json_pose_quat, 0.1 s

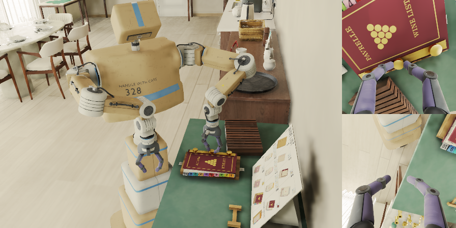R 331 -102 136, 0 0 -100, 39 92 0, 36, tips 0 -27 146, 0 26 147. L 273 251 73, 0 0 -100, -87 -49 0, 19, tips 0 17 146, 0 -18 146. Base. Camera 1366 -468 1007, -79 37 -48, 45 89 -6
{"right": {"position": [0.331, -0.102, 0.136], "rotation": [0.002, -0.201, -0.980, 0.002], "gripper": 0.036, "thumb": [0.000, -0.027, 0.146], "index": [0.000, 0.026, 0.147]}, "left": {"position": [0.273, 0.251, 0.073], "rotation": [0.002, 0.862, -0.506, 0.000], "gripper": 0.019, "thumb": [0.000, 0.017, 0.146], "index": [0.000, -0.018, 0.146]}, "base": [0.000, 0.000, 0.000]}

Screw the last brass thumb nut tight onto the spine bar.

{"right": {"position": [0.331, -0.103, 0.136], "rotation": [0.002, -0.201, -0.980, 0.001], "index": [0.000, 0.027, 0.147]}, "left": {"position": [0.273, 0.251, 0.074], "rotation": [0.002, 0.863, -0.505, 0.000], "gripper": 0.025, "thumb": [0.000, 0.021, 0.146], "index": [0.000, -0.023, 0.146]}}
